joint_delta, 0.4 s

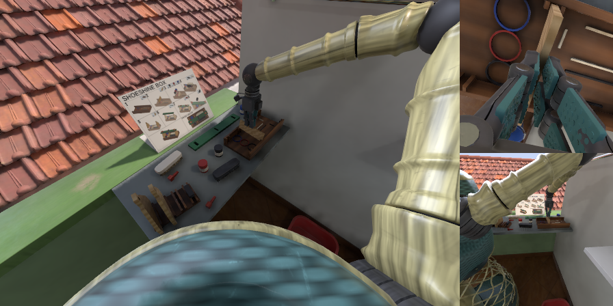R joints 125 28 45 100 -60 -65 4, 752 -136 118, -5 -5 -100, 74 -67 0, 7. Torso joints 643. Base. Camera 129 -4 608, 65 -3 -76, -5 -100 0

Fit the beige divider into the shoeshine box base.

R489474494477513472499493 B500500500
